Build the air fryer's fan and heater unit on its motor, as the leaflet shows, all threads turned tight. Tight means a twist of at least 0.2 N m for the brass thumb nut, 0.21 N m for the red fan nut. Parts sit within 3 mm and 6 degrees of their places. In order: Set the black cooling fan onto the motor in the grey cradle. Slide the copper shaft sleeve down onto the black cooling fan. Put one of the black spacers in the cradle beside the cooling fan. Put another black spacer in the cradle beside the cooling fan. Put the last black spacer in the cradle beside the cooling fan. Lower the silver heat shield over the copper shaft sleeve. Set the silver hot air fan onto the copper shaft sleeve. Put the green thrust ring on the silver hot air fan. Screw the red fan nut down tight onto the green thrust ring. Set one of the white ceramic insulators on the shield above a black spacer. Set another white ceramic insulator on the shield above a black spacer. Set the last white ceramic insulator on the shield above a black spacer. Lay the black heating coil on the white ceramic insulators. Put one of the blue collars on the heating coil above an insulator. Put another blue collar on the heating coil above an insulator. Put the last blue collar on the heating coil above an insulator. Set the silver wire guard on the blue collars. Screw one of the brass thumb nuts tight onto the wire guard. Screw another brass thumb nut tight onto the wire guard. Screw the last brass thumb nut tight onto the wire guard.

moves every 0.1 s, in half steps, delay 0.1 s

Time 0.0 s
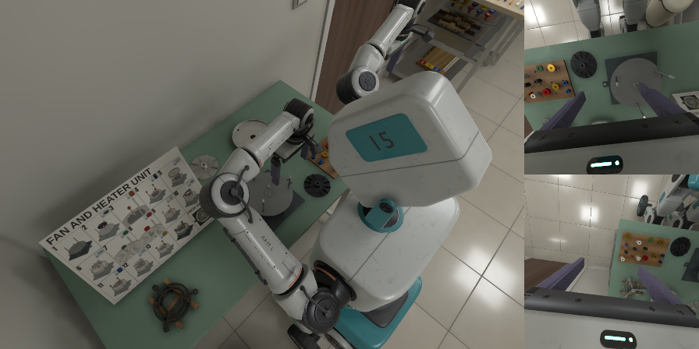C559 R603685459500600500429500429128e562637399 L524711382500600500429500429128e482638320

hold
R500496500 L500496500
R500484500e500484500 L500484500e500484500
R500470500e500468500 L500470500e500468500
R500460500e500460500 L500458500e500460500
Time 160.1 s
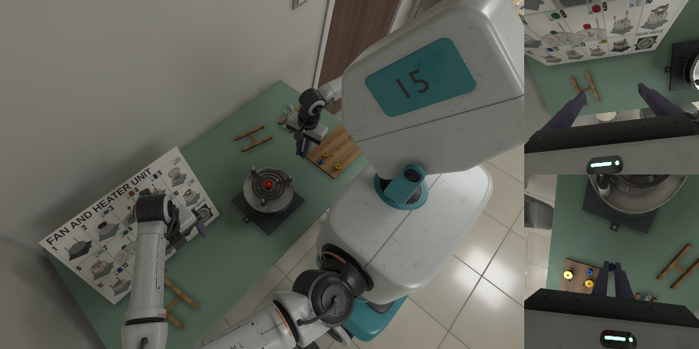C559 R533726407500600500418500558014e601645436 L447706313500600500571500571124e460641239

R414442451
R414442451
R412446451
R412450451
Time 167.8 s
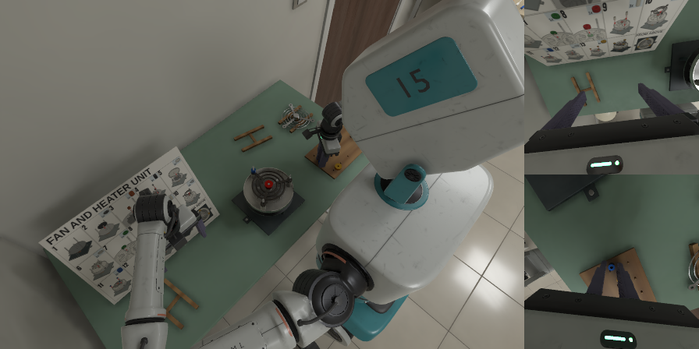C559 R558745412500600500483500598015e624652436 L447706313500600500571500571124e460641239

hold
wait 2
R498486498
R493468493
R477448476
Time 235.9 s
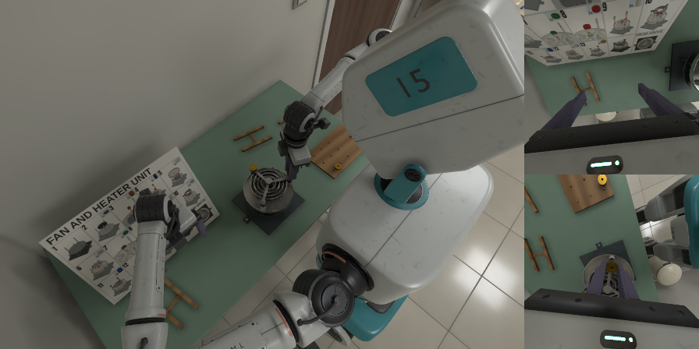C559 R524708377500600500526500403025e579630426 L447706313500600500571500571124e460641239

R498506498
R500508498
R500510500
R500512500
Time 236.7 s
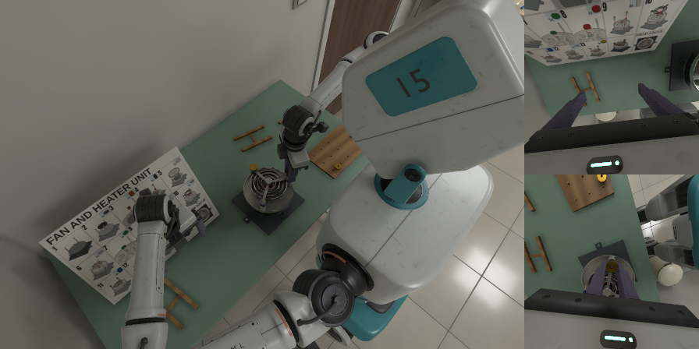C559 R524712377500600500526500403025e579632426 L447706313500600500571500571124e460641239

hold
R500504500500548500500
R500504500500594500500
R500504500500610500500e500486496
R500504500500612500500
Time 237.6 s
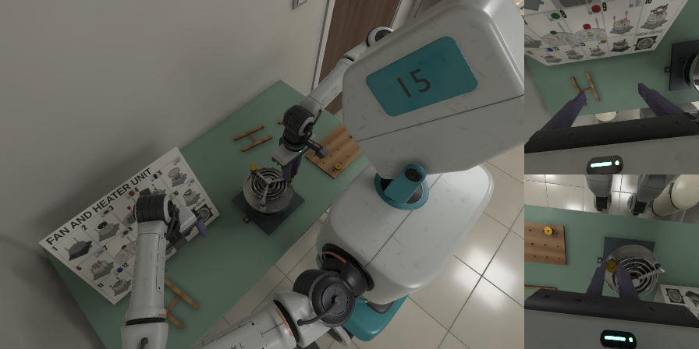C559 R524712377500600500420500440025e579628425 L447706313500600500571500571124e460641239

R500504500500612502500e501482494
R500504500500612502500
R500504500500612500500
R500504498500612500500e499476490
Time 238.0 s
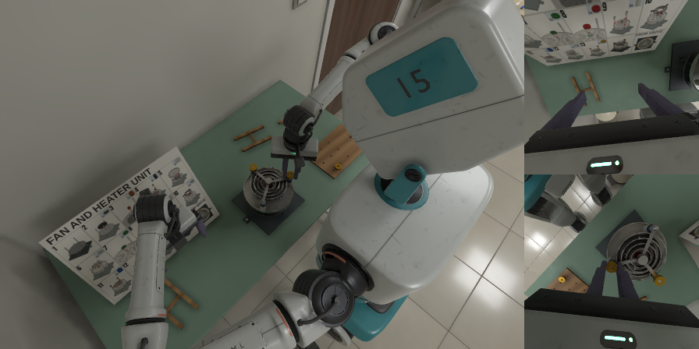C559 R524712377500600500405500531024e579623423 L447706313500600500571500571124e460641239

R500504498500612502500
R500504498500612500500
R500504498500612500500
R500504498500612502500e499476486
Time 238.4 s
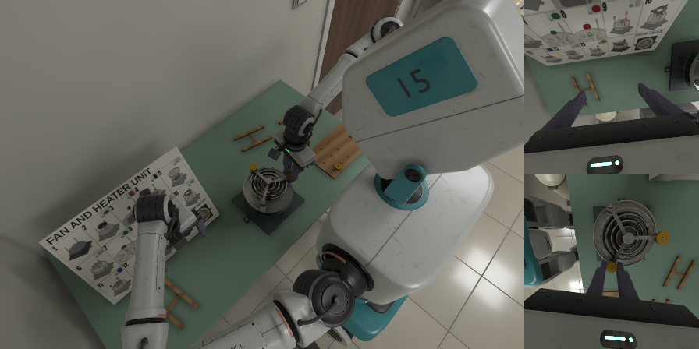C559 R524712377500600500451500587024e579620422 L447706313500600500571500571124e460641239

R500504498500610500500
R500504498500610500500
R498504498500612500500e496470480
R498504498500612500500
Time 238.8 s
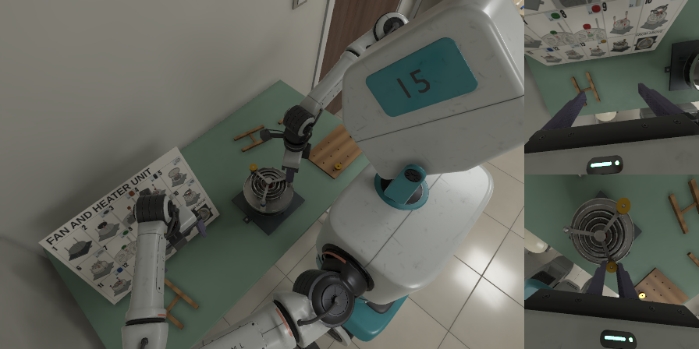C559 R524712377500600500533500594024e578615419 L447706313500600500571500571124e460641239

R498504498500612500500
R498504498500612500500
R498504498500612500500
R498504500500612500500
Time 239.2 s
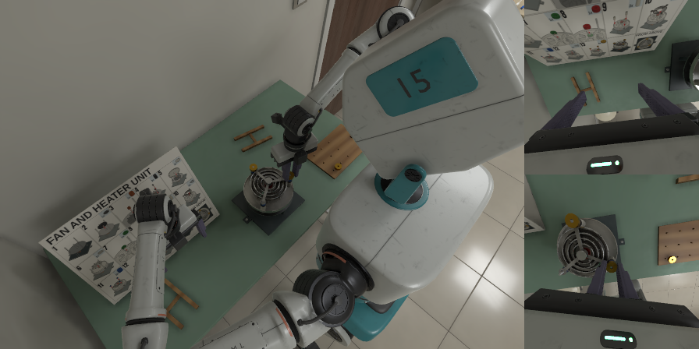C559 R524712377500600500593500537024e578608414 L447706313500600500571500571124e460641239

R498502500500612500500e492464463
R498500500500604500510
R498500500500564500500
hold
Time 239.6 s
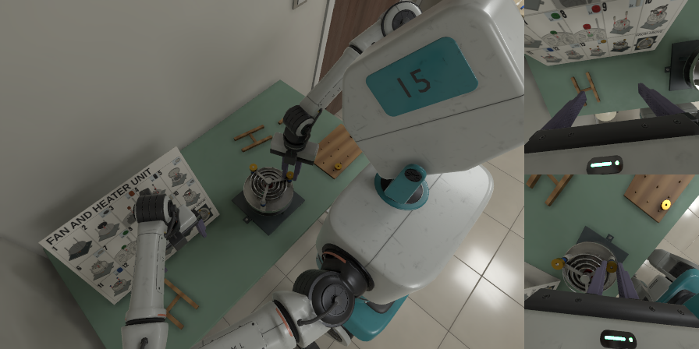C559 R524712377500600500587500451024e577600406 L447706313500600500571500571124e460641239

R500500500500502500500
R500500500
hold
R500500498500492500500
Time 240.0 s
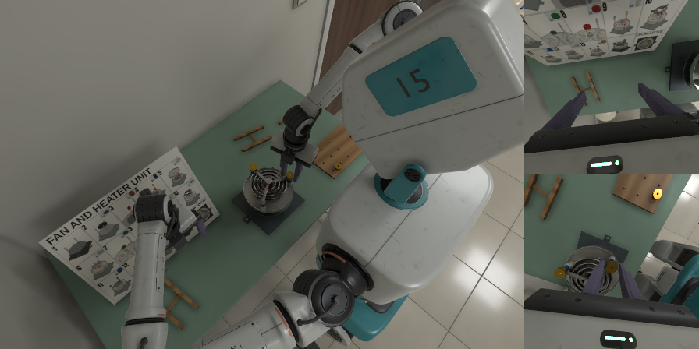C559 R524712377500600500586500448034e577600406 L447706313500600500571500571124e460641239

R500500498500454500500
R500500500500412500500
R500500502500394500500
R500500502500390500500
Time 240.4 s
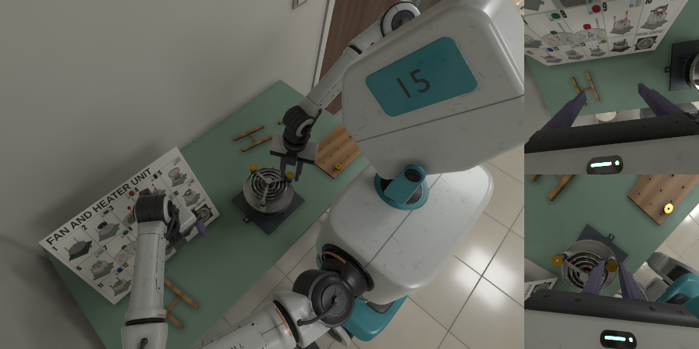C559 R524712376500600500598500481034e577603409 L447706313500600500571500571124e460641239

R500500500500390500500
R500500500500392500500
R500500500500392500500
R500500500500390500500e502524518
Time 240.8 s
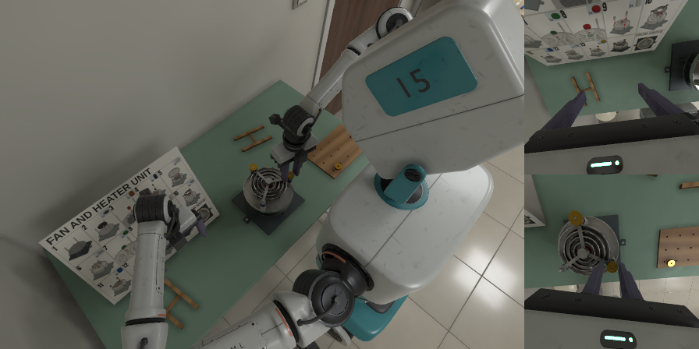C559 R524712376500600500579500561034e578611416 L447706313500600500571500571124e460641239

R500502500500390500500
R500500500500390500500
R500500500500390500500
R500500500500390500500e503520512
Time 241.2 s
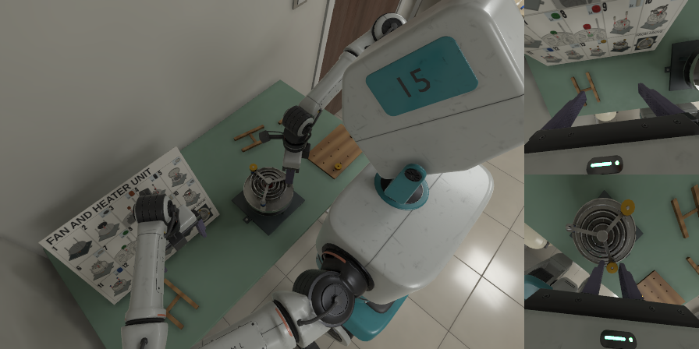C559 R524712377500600500507500600034e578617420 L447706313500600500571500571124e460641239

R500500500500390500500
R502500500500392500500
R500500502500392500500e503518510
R500502500500390500500
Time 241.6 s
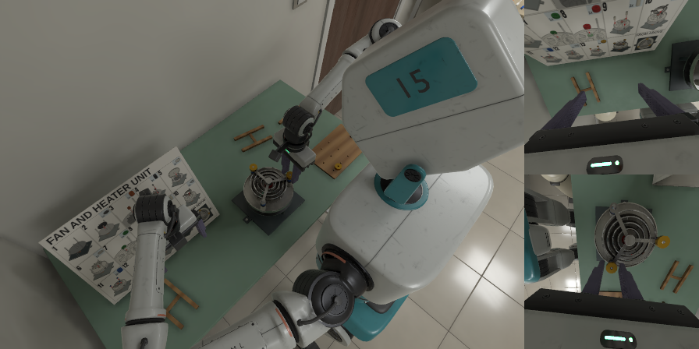C559 R524712377500600500430500571034e579622423 L447706313500600500571500571124e460641239

R500502500500390500500
R500500500500390498500
R500500500500390498500e498512504
R500500500500390500500
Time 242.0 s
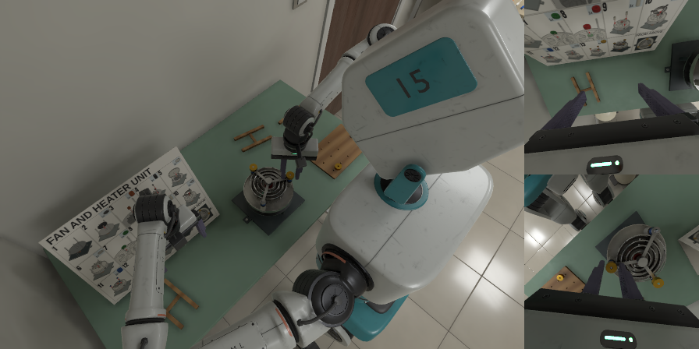C559 R524712377500600500401500484034e579627425 L447706313500600500571500571124e460641239

R500500500500390500500
R500500500500390500500
R500500500500392500500e500512504
R500502500500392500500
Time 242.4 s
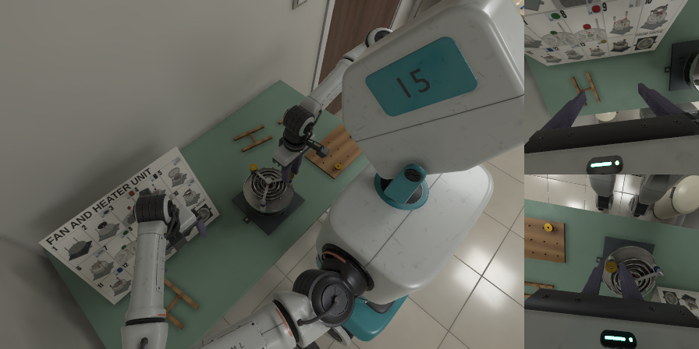C559 R524712377500600500438500422034e579630426 L447706313500600500571500571124e460641239

R500500500500390500500
R502500500500398500466
R500500500500438500500e500502500
R500500500500478500500
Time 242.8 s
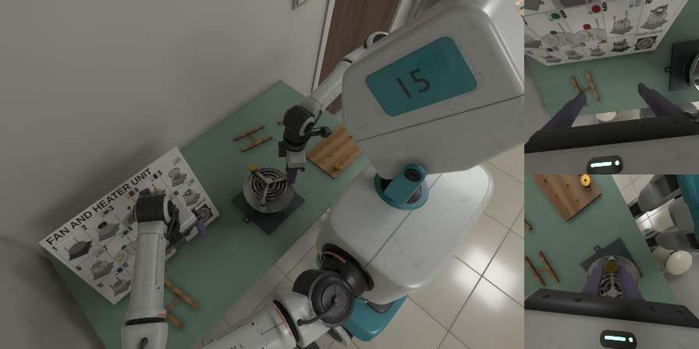C559 R524712377500600500515500401034e579633427 L447706313500600500571500571124e460641239

hold
hold
hold
hold
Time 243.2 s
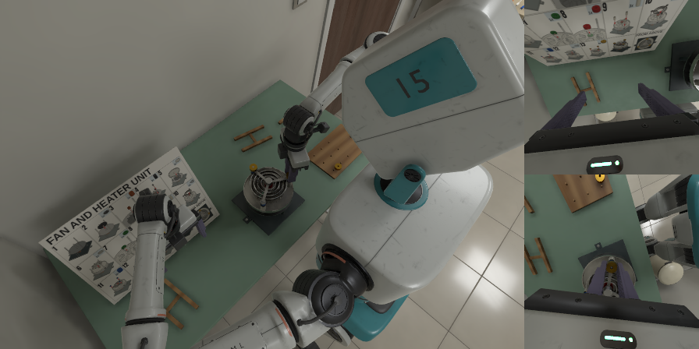C559 R524712377500600500524500403024e579633427 L447706313500600500571500571124e460641239

hold
R500500500500548500500
R500500500500594500500
R500500500500608500500
R500500500500610500500e497484494
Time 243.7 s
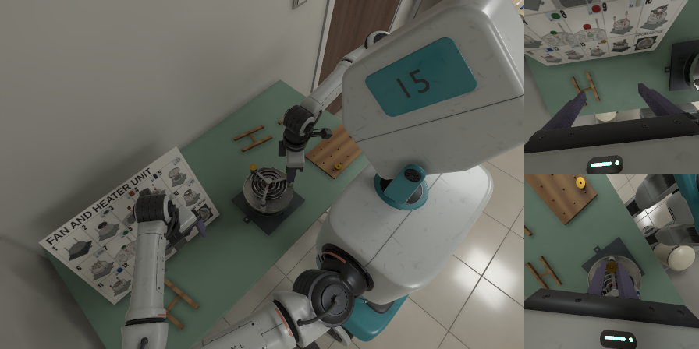C559 R524712377500600500478500402024e579632426 L447706313500600500571500571124e460641239

R500500500500610500500
R500500498500610500500e499480494
R500500498500610500500
R500500498500610500500
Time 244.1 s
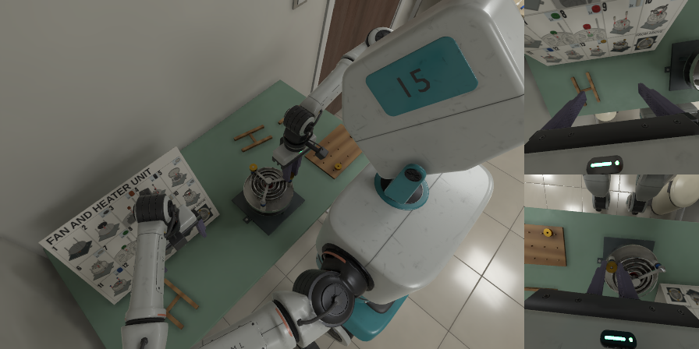C559 R524712377500600500412500452024e579627425 L447706313500600500571500571124e460641239

R500500498500610500500e497484492
R500500498500610500500
R500500498500610500500e497480490
R500500498500610500500
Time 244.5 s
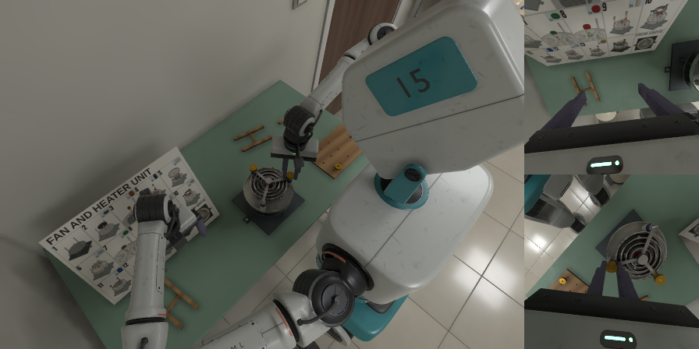C559 R524712377500600500403500523024e579625424 L447706313500600500571500571124e460641239

R498500498500610500500e499478490
R498500498500608500500
R498500498500608500500
R498500498500610500500e499474488
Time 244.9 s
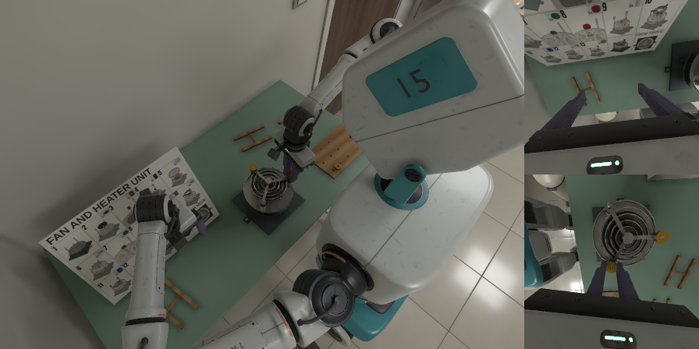C559 R524712377500600500453500588024e579620422 L447706313500600500571500571124e460641239

R498500500500610500500
R498500500500610500500
R498500500500610500500e498472482
R498500500500610500500
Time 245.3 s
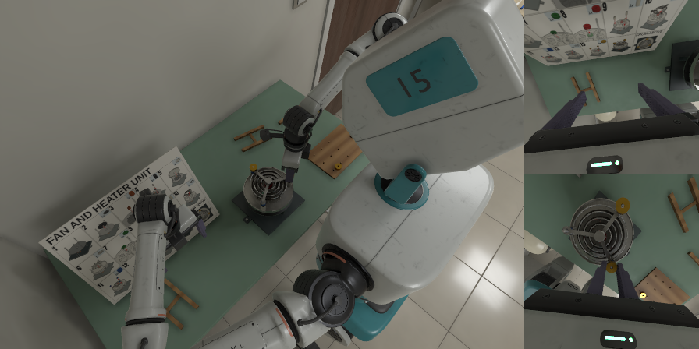C559 R524712377500600500544500590024e578613418 L447706313500600500571500571124e460641239

R498500500500610500500
R498500500500610500500
R498500500500610500500
R498500500500610500500e495464468
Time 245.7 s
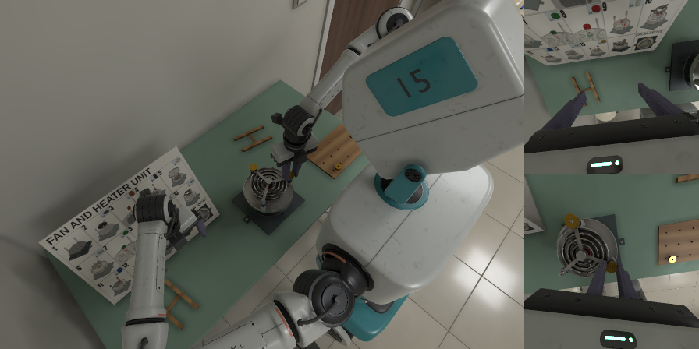C559 R524712377500600500593500536024e578609415 L447706313500600500571500571124e460641239

R500500500500610500500
R500500500500602500510
R500500500500562500500
R500500500502522500500
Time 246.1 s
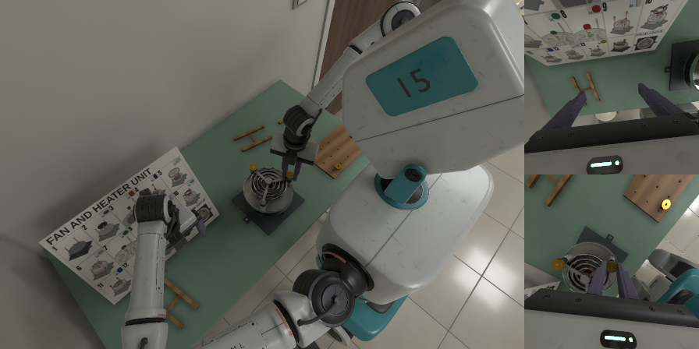C559 R524712377500600500590500456024e577602408 L447706313500600500571500571124e460641239

hold
R500500500500492500500
R500500500500452500500
R500500500500410500500
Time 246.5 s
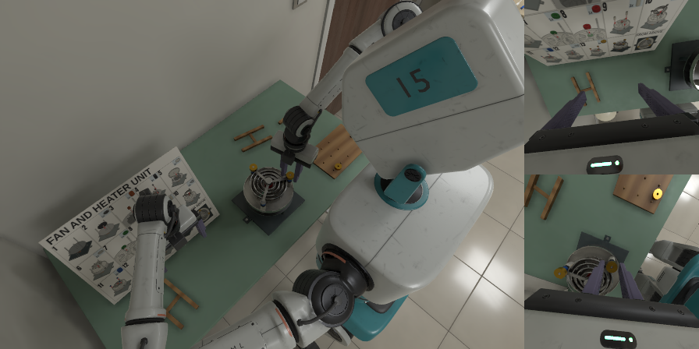C559 R524712377500600500589500454034e577602408 L447706313500600500571500571124e460641239

R500500500500392500500
R500500500500390500500
R500500500500390500500
R500500500500392500500
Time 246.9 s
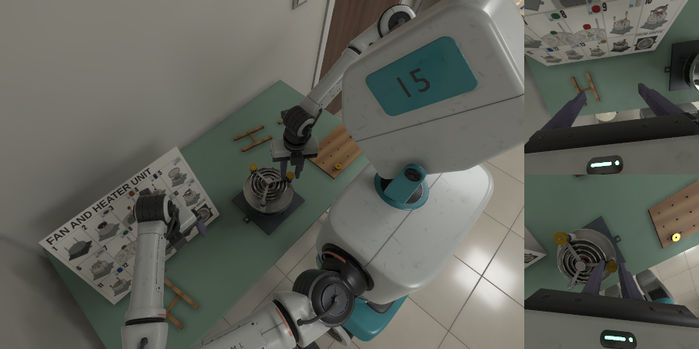C559 R524712377500600500597500523034e578607414 L447706313500600500571500571124e460641239

R500500500500392500500
R500500500500390500500
R500502500500390500500e501524514
R500502500500390500500
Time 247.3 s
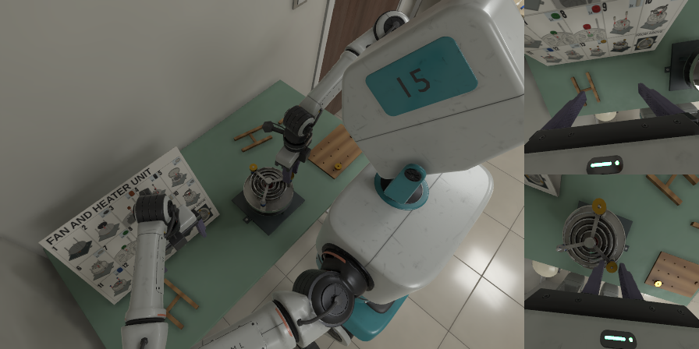C559 R524712377500600500538500593034e578616419 L447706313500600500571500571124e460641239

R500500500500390500500
R500500500500392500500
R500500500500392500500e501518510
R500500500500390500500
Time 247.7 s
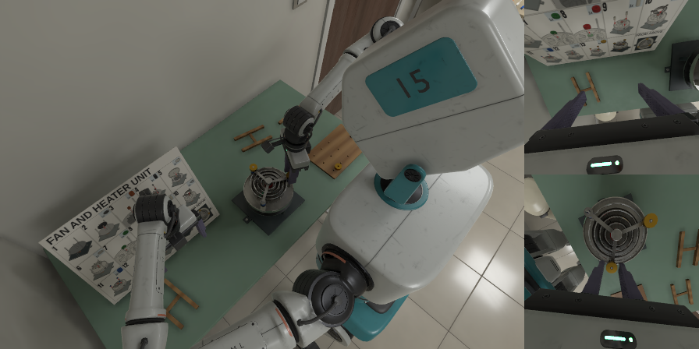C559 R524712377500600500466500594034e579620422 L447706313500600500571500571124e460641239

R500500500500390500500
R500500500500390500500
R500500500500390500500e501514506
R500500500500390500500
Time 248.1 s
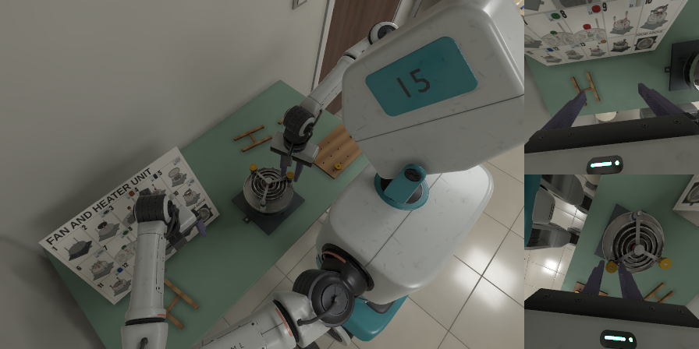C559 R524712377500600500407500536034e579625424 L447706313500600500571500571124e460641239

R500500500500390500500
R500500500500390500500
R500500500502392500500e498512502
R500500500500392500500
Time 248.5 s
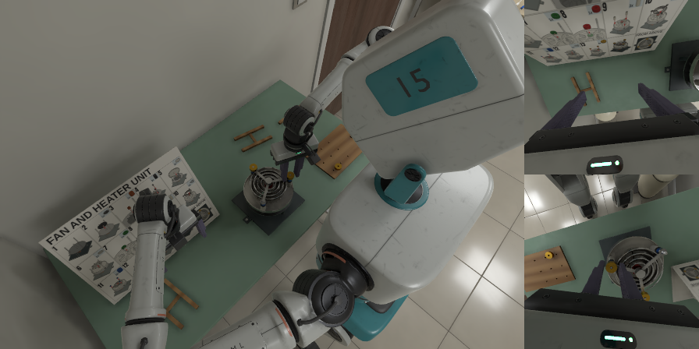C559 R524712377500600500416500445034e579629426 L447706313500600500571500571124e460641239

R500500500500390498500
R500500500500390500500e498510502
R500500500500390500500
R500502500500398500466
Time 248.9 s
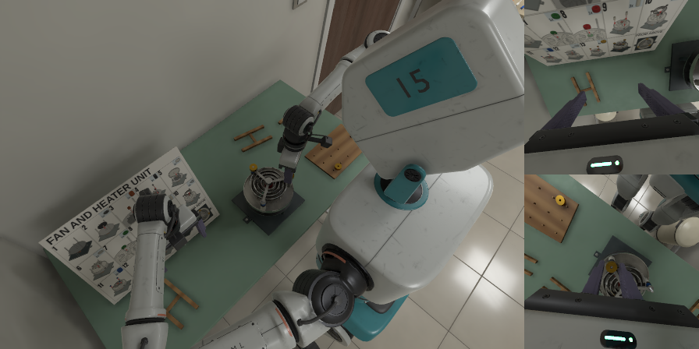C559 R524712377500600500485500401034e579632426 L447706313500600500571500571124e460641239

R500502500500438500500
R500500500500478500500
hold
hold
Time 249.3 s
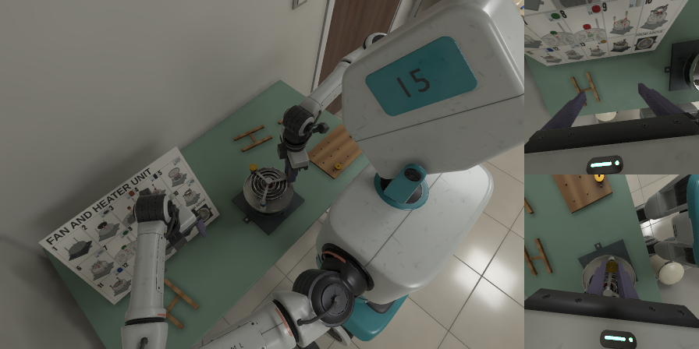C559 R524712377500600500524500403024e579634427 L447706313500600500571500571124e460641239

hold
R500500500500548500500
R500500500500596500500e500486496
R500500500500608500500
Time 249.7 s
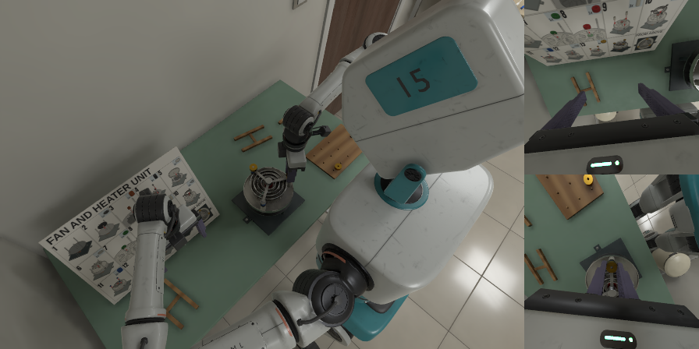C559 R524712377500600500499500400024e579633427 L447706313500600500571500571124e460641239

R500500500500608500500
R500500498500610500500e499480494
R500500498500610500500
R500500498500610500500
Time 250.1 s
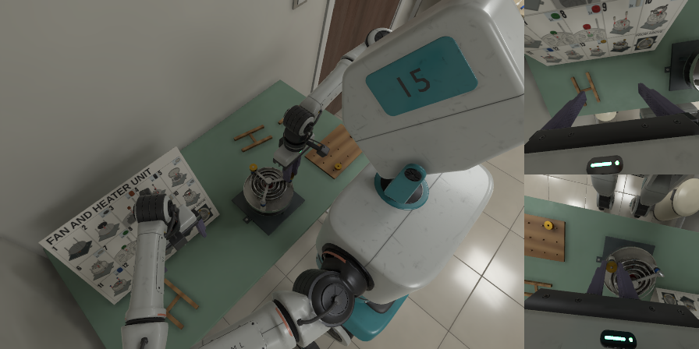C559 R524712377500600500425500434024e579630426 L447706313500600500571500571124e460641239

R500500498500610500500
R500500498500610500500e499478492
R500500498500610500500
R500500498500610500500
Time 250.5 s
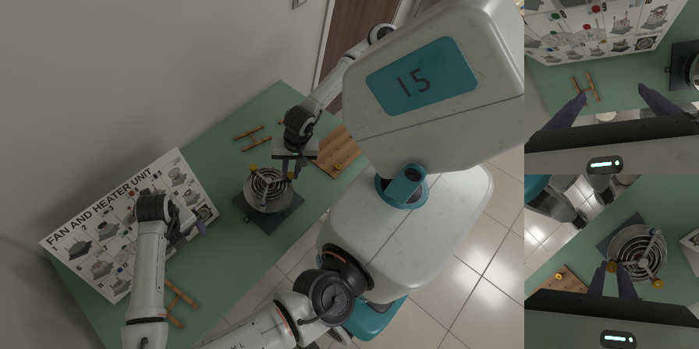C559 R524713377500600500401500513024e579626425 L447706313500600500571500571124e460641239

R498500498500610500500
R498500498500610500500e497478490
R498500498500610500500
R498500498500610500500
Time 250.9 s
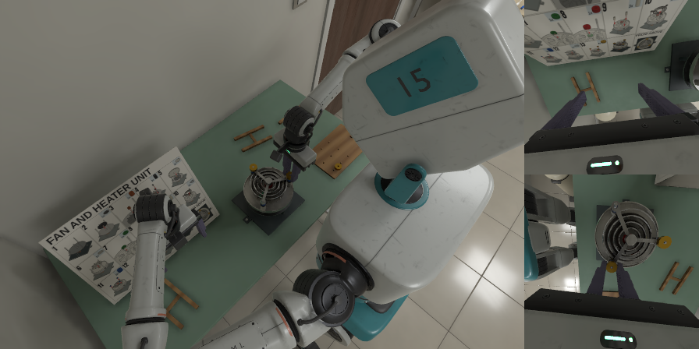C559 R524713377500600500444500583024e579622423 L447706313500600500571500571124e460641239

R498500498500610500500e499476486
R498500498500610500500
R498500498500610500500
R498500500500610500500
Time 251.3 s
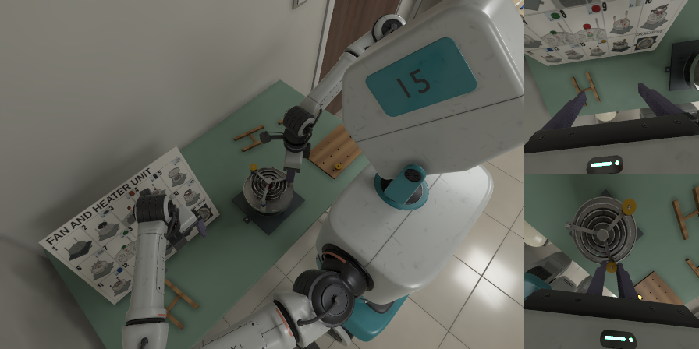C559 R524713377500600500525500597024e578617420 L447706313500600500571500571124e460641239

R498500500500610500500e498470482
R498500500500610500500
R498500500500608500500
R498500500502608500500
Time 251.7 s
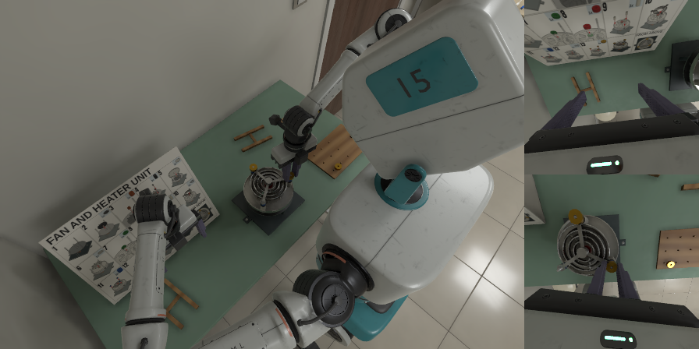C559 R524713377500600500589500545024e578611416 L447706313500600500571500571124e460641239

R498500500502610500500
R498500500500610500500
R500500500500602500510e496466466
R500500500500564500500
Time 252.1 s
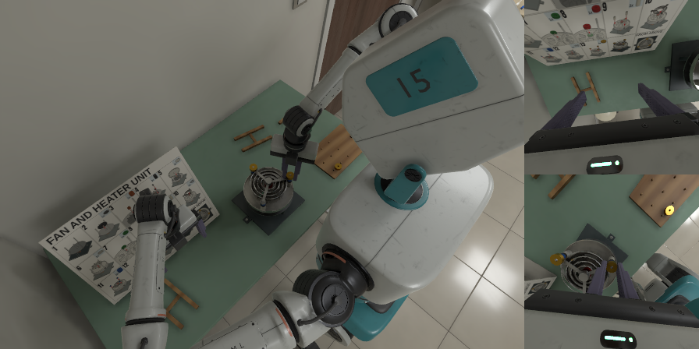C559 R524713377500600500590500456024e577603409 L447706313500600500571500571124e460641239

hold
hold
hold
hold
R500500500502492500500
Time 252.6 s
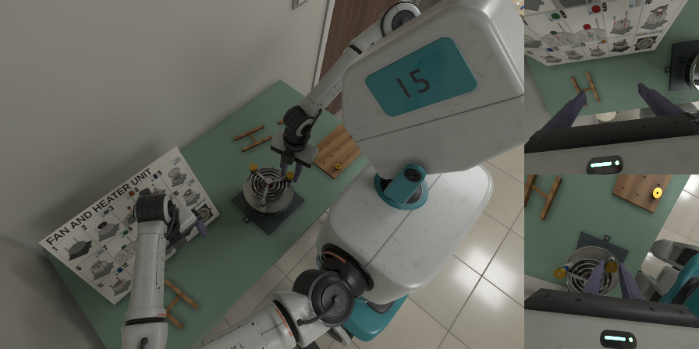C559 R524713377500600500585500448034e577602408 L447706313500600500571500571124e460641239

R500500500500454500500
R500500500500412500500
R500500502500394500500
R500500500500390500500
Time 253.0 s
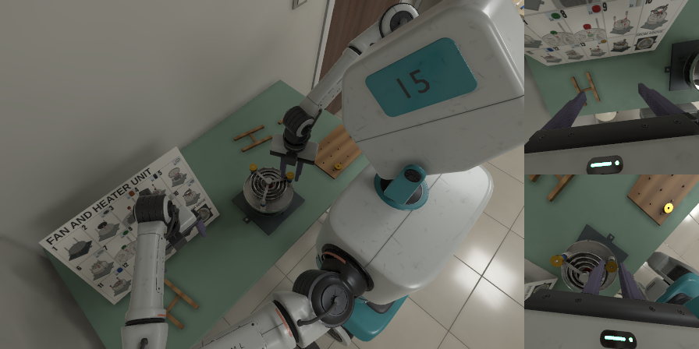C559 R524713377500600500598500480034e577605411 L447706313500600500571500571124e460641239

R500500500500390500500
R500500500500390500500
R500500500500390500500
R500500500500390500500e502522516
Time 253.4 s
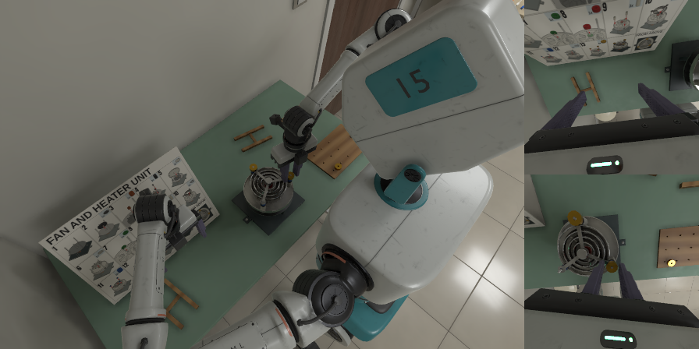C559 R524713377500600500580500561034e578612417 L447706313500600500571500571124e460641239

R500500500500392500500
R500502500500392500500
R500500500500390500500
R500500500500390500500e501520510
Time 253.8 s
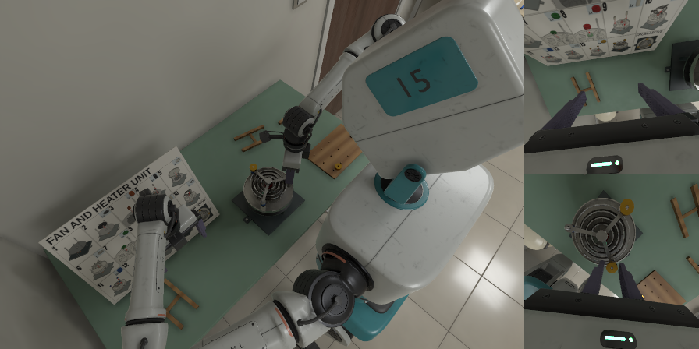C559 R524713377500600500497500600034e578619421 L447706313500600500571500571124e460641239

R500500500500390500500
R500500500500390500500
R500500500500390500500
R500500500500390500500e501516506
